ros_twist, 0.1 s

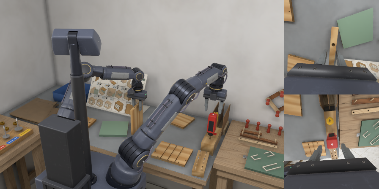R 523 -437 254, 0 0 -100, 0 -100 0, 64. L 548 26 144, 0 1 -100, -3 100 1, 30. Base. Camera -900 -705 1019, 81 39 -43, 43 -90 0

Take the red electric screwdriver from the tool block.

right_twist: {linear: {x: 0.000, y: 0.000, z: 0.000}, angular: {x: 0.00, y: 0.00, z: 0.00}}
right_gripper: {position: 0.064}
left_twist: {linear: {x: 0.002, y: -0.002, z: -0.110}, angular: {x: 0.00, y: 0.00, z: 0.00}}
left_gripper: {position: 0.030}
cmd_vel: {linear: {x: 0.000, y: 0.000}, angular: {z: 0.00}}
